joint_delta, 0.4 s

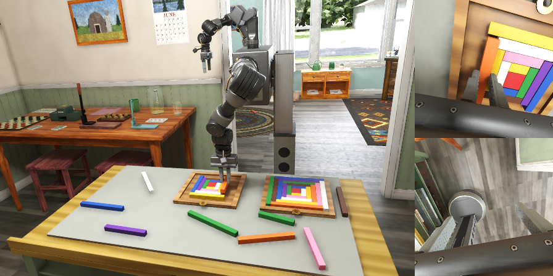R joints -24 139 38 123 -65 38 157, 414 -349 437, 0 0 -100, 0 -100 0, 110. L joints 63 106 -119 132 -40 -27 11, 123 515 71, 0 -1 -100, 100 -1 0, 18. Torso joints 780. Base. Camera -155 1640 711, 27 -90 -35, -96 -26 -8

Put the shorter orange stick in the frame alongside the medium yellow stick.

L495478466478545493483490 B500500500
